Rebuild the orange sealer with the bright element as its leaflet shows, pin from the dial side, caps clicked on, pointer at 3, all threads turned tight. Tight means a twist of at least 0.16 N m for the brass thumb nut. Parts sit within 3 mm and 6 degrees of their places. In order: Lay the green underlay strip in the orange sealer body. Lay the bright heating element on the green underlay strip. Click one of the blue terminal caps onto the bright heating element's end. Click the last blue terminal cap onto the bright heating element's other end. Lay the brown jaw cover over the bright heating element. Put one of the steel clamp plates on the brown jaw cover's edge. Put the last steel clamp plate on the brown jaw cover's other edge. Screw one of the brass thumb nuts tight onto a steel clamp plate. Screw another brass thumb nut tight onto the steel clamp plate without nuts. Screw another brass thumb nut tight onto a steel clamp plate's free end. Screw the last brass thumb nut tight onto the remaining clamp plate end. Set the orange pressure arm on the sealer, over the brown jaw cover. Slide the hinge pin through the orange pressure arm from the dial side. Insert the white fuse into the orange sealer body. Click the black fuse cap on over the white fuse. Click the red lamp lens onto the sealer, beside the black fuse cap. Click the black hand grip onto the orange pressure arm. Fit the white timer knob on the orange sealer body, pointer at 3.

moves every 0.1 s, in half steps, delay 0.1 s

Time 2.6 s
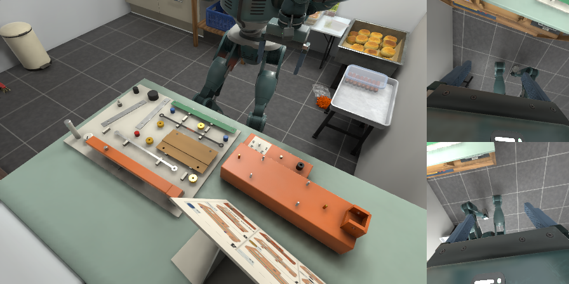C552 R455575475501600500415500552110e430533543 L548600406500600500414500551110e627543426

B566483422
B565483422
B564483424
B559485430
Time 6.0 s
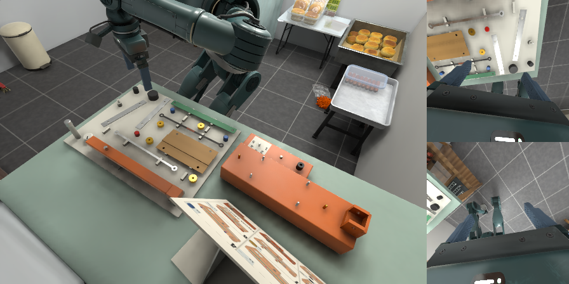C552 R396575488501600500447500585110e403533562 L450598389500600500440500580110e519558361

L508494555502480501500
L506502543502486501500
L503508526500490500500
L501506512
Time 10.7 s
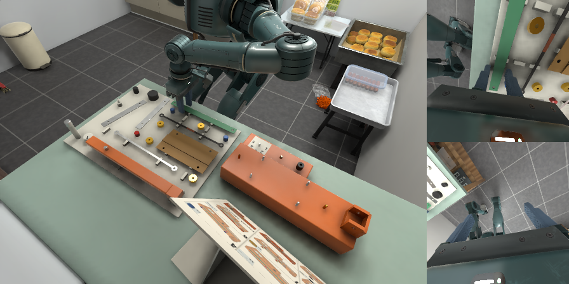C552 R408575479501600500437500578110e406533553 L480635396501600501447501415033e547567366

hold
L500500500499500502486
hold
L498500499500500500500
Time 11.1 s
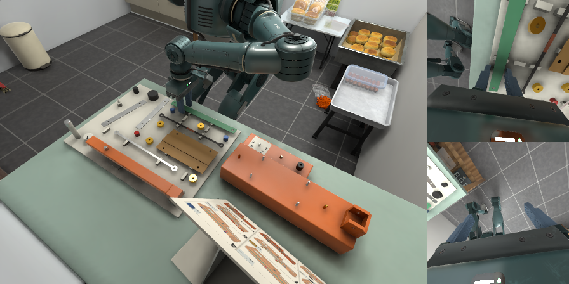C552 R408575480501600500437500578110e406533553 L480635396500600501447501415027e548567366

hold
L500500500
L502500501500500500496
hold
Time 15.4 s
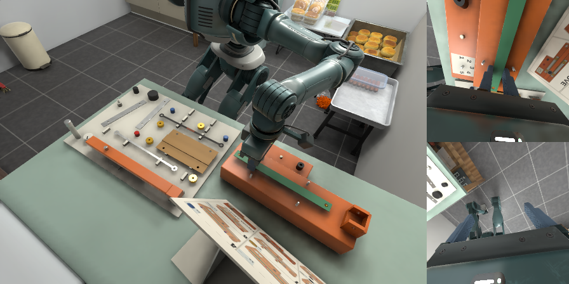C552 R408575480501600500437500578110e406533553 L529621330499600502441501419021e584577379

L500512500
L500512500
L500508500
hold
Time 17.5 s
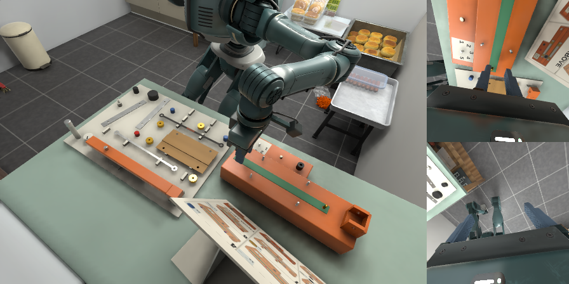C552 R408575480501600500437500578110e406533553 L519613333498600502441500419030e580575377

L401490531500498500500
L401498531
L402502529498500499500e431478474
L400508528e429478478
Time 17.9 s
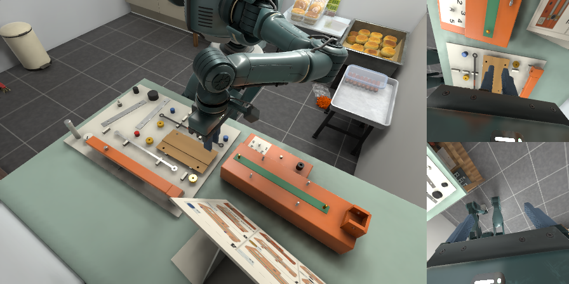C552 R408575480501600500437500578110e406533553 L498612339499600502443501418018e567572371

L401508531500498500500
L403512532
L403514532
L405520529
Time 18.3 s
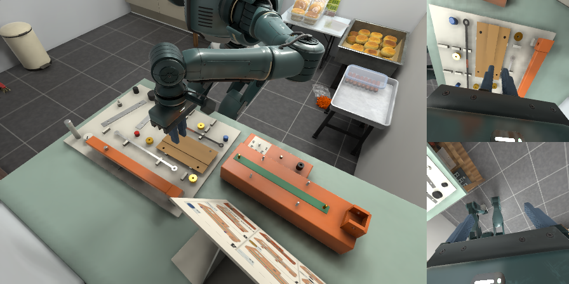C552 R408575480501600500437500578110e406533553 L478614346500600501443501418018e551568366

L405524529499498502500
L405528529
L407530530500498500500
L418536528e425504509
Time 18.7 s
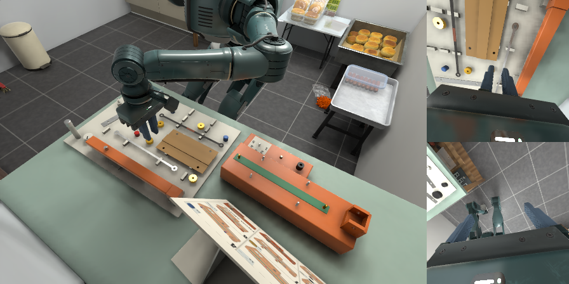C552 R408575480501600500437500578110e406533553 L458619352500600501444501417018e534568365

L434542521
L458538513
L478530505
L493514500
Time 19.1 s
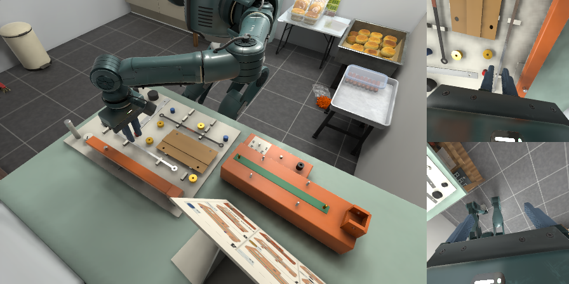C552 R408575479501600500437500578110e406533553 L445627356500600501445501417018e520570367

hold
L500500500
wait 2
L496506500
L494512498497500501500
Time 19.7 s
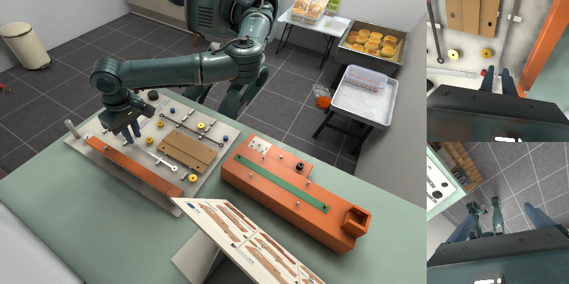C552 R408575480501600500437500578110e406533553 L445628356500600501445501417018e519571367

L494522498
L498526499
L501526498
L503520499
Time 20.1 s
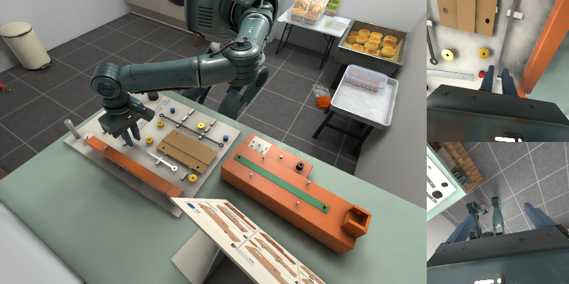C552 R408575480501600500437500578110e406533553 L444632356500600500445500417018e518572367

L500512500
L500506500
L500504500
hold
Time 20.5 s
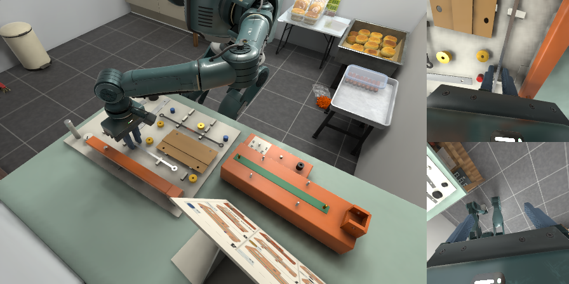C552 R408575480501600500437500578110e406533553 L444635356500600500445500417018e518574367

hold
L500500500500500500488
hold
hold
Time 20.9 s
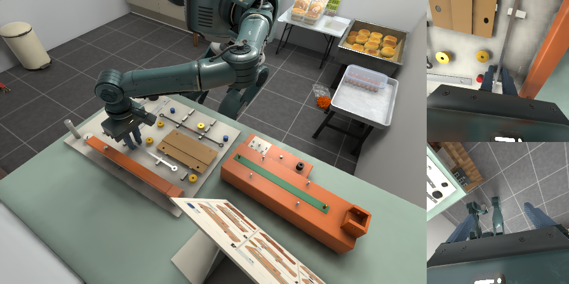C552 R408575480501600500437500578110e406533553 L444635356500600500445500417014e518574367

hold
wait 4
L501486498
L507472497
L525454490
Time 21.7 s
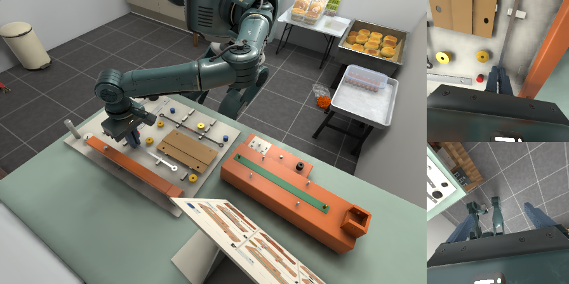C552 R408575479501600500437500578110e406533553 L444634356500600500445500417005e518574367

L549444484
L573444476
L588454471
L597464468501502498500
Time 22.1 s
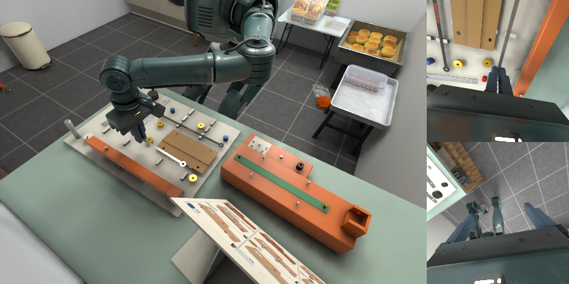C552 R408575480501600500437500578110e406533553 L453624353499600500444499417005e528570366

L601470465
L603476467
L603480467
L603482467500502500500
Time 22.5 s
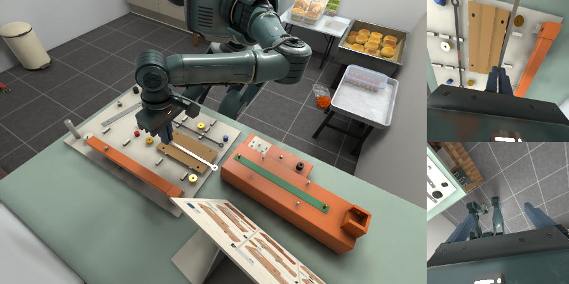C552 R408575480501600500437500578110e406533553 L474617345500600500444500417005e547569365

L601486465
L601490465
L603490467
L604494468501502498500
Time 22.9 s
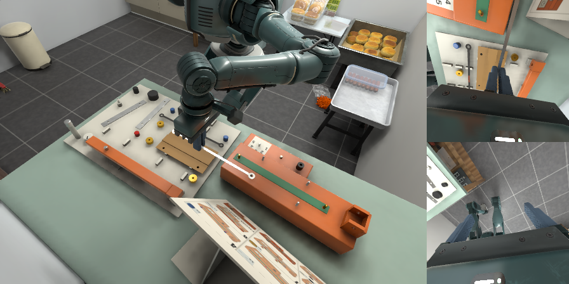C552 R408575480501600500437500578110e406533553 L496614338499600500443500418005e564571369

L603498467
L604504465499502497500
L603506467498502499500
L596512469
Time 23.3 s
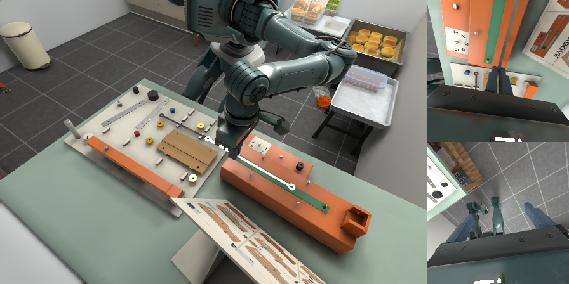C552 R408575479501600500437500578110e406533553 L518614331500600500442500419005e577575375

L584520473
L557524482
L530522491
L509514497
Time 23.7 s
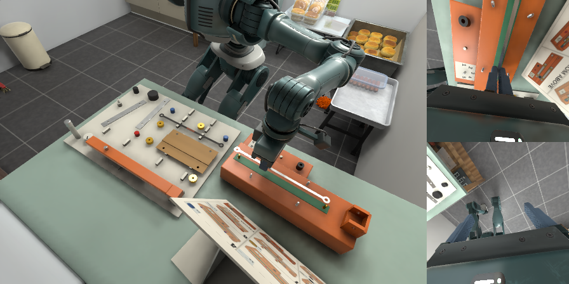C552 R408575479501600500437500578110e406533553 L535617325499600500441500419005e585577380

hold
hold
L500500500
hold
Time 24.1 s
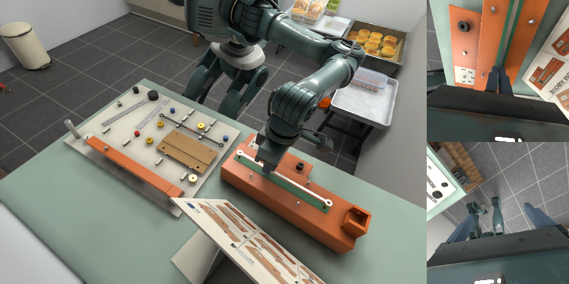C552 R408575480501600500437500578110e406533553 L536619325500600500441500419005e585577381

L498502499501502498500
L497504498
L498508499
L501510498
L500510500502500501500
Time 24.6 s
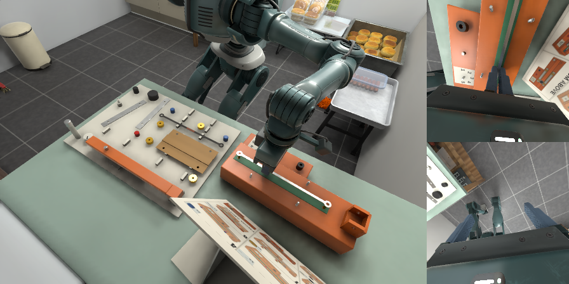C552 R408575479501600500437500578110e406533553 L536620324500600500441501420005e585577380

L500512500
L500512500
L500512500
L500508500
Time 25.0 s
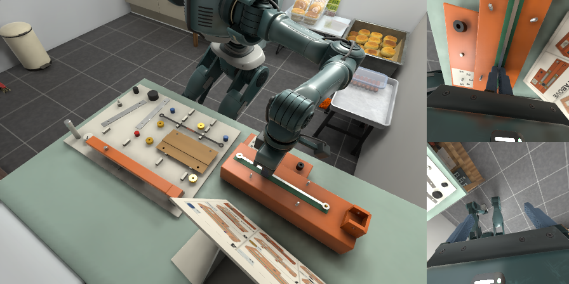C552 R408575479501600500437500578110e406533553 L536622324500600501441501420005e585577380

hold
hold
L500502500500500500510
hold
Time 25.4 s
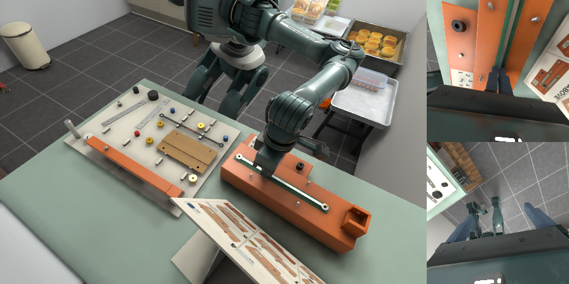C552 R408575480501600500437500578110e406533553 L536623324500600501441501420005e585578380

hold
hold
L498500499
L498488499
L495472504
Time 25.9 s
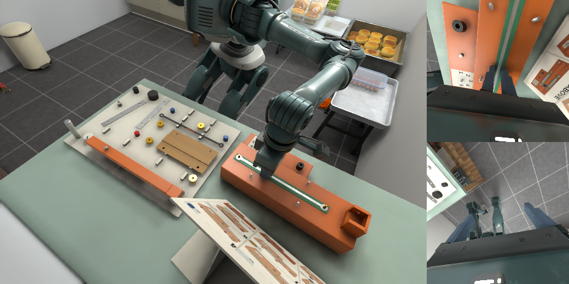C552 R408575480501600500437500578110e406533553 L536623325500600501441501420015e585578380

L480454520
L459448540500500500513
L440458559
L428472570
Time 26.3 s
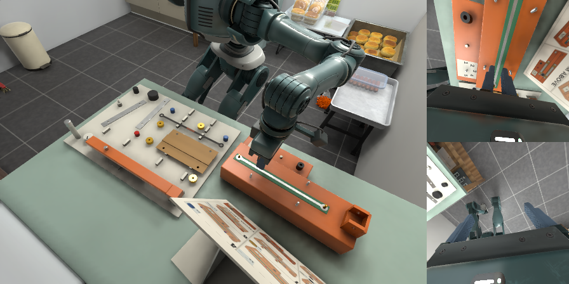C552 R408575480501600500437500578110e406533553 L532615329500600501440501420015e584577380

L422484576500500500500
L421494578
L422500576
L422504576
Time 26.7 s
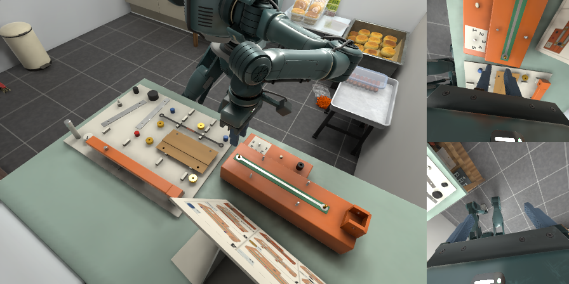C552 R408575480501600500437500578110e406533553 L516611345500600500441501420028e581576377

L421506578
L421508578e453486477
L421512578e447484475
L422516576e440484475
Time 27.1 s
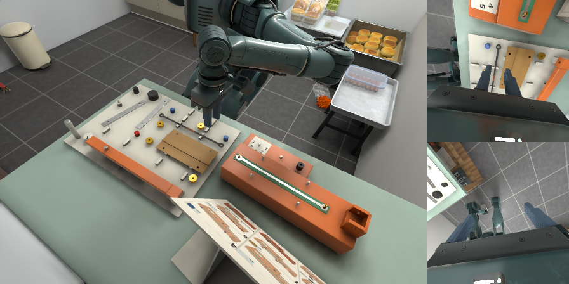C552 R408575480501600500437500578110e406533553 L500612361501600501441501420028e572574372

L423522574
L425524575
L425528575
L426532574501500503500
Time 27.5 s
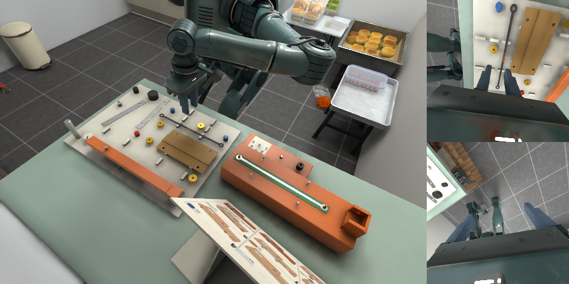C552 R408575479501600500437500578110e406533553 L484616378501600501441502420028e557571367

L432540568
L444544554498500503500
L465538532
L485528516e481502500
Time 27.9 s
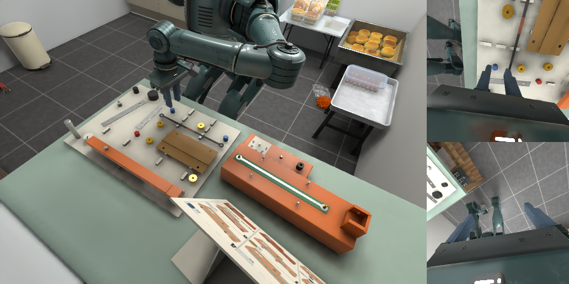C552 R408575480501600500437500578110e406533553 L470624391500600500441500419028e540572365

L496516507
hold
hold
L501502498
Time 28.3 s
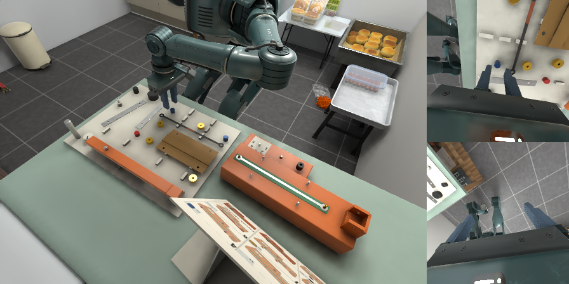C552 R408575480501600500437500578110e406533553 L468628394500600500441500419028e538573365

L503510499501502498500
L504520500
L504530500
L503534499
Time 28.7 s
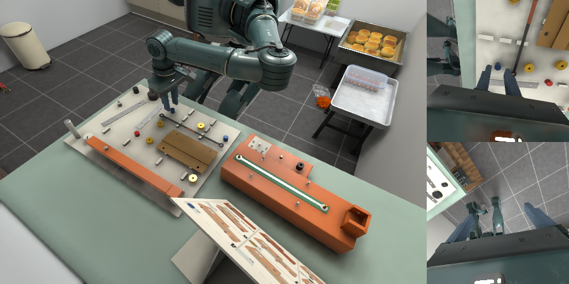C552 R408575480501600500437500578110e406533553 L469631394500600501440501420028e538573365

L500524500
L500512500
hold
hold
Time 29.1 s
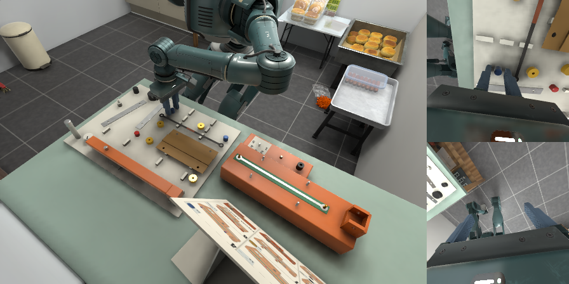C552 R408575480501600500437500578110e406533553 L469636394500600501440501420028e538576364

L500500500500502500472
hold
hold
hold
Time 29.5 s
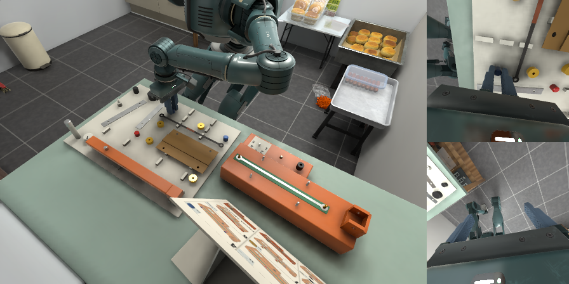C552 R408575480501600500437500578110e406533553 L469636394500600501439501420016e538576364

hold
hold
L501486498500498500500
L506472494500496500500
L523456479500486500500
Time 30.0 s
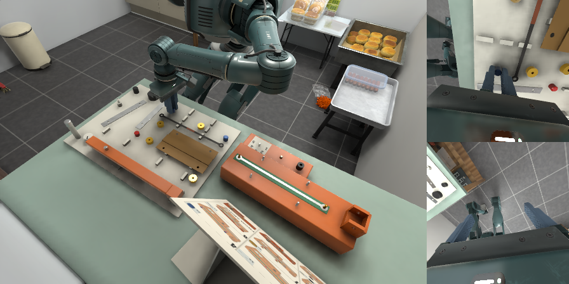C552 R408575479501600500437500578110e406533553 L469634394500600501440501420015e538575364

L542448461500476500500
L559450445500466500500
L573458435501458498500
L578466431501454498500
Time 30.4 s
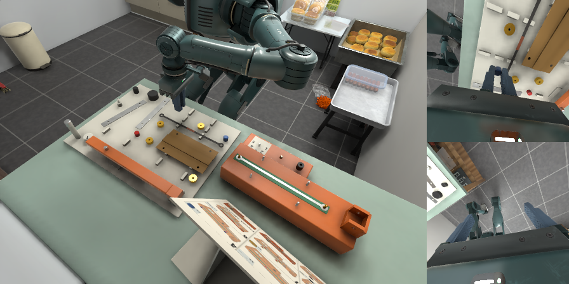C552 R408575480501600500437500578110e406533553 L479624385500600501457500410015e549573365

L580470428501454498500
L578476427498454499500
L582480425498454499500
L582482425500454500500
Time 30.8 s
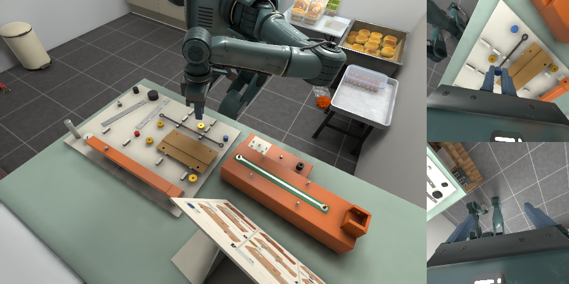C552 R408575480501600500437500578110e406533553 L495618369500600501490501401015e568574371

L581484426500454500500
L581486426498452499500
L580486428498454499500
L581490426501454498500
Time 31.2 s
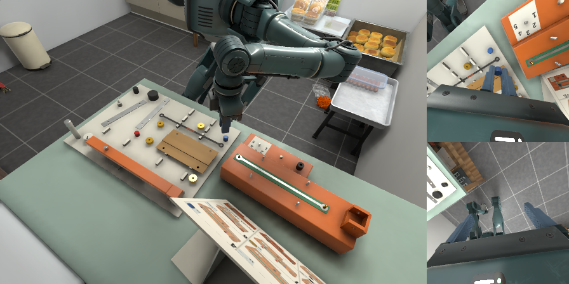C552 R408575480501600500437500578110e406533553 L512614353499600501524501403015e580576377

L580492428501454498500
L583494427499452497500
L583494427498452499500
L581494426498454499500
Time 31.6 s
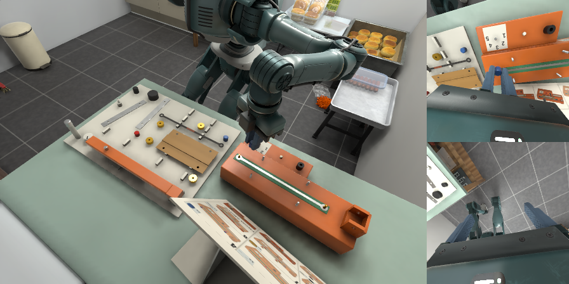C552 R408575480501600500437500578110e406533553 L529612338499600502556502417015e586577381

L580496428498454499500
L578500427498454499500
L578502427498452499500
L580506425500452500500
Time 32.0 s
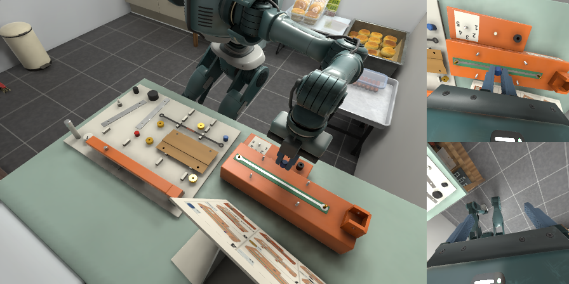C552 R408575480501600500437500578110e406533553 L547612322499600501581502441015e587577382

L577508429498454499500
L574514434498456499500
L564518442498462499500
L542520458498474499500
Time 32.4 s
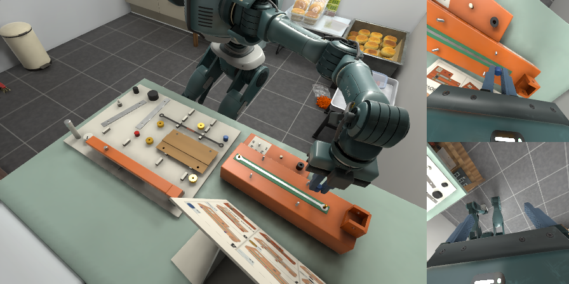C552 R408575480501600500437500578110e406533553 L563614307498600501596502471015e582576378

L521520475498486499500e480494490
L508512488e492494495
Le497496501
hold
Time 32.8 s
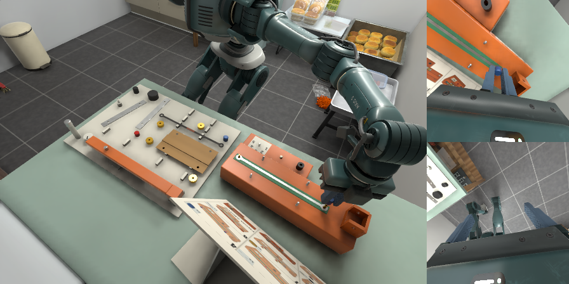C552 R408575479501600500437500578110e406532553 L568617302499600500598501481015e578575376

L498500499500500500500
L500500500
hold
L496500495
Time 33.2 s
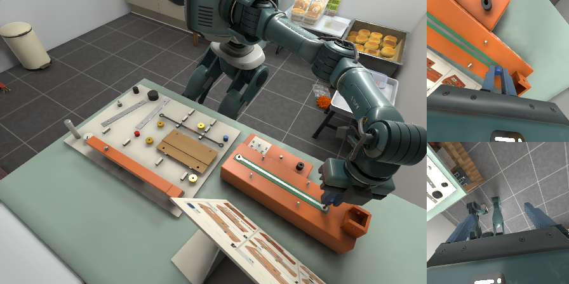C552 R408575480501600500437500578110e406532553 L568617302499600500598501481015e578575375

L495502490500502500500
L495510492
L499516497
L502520501
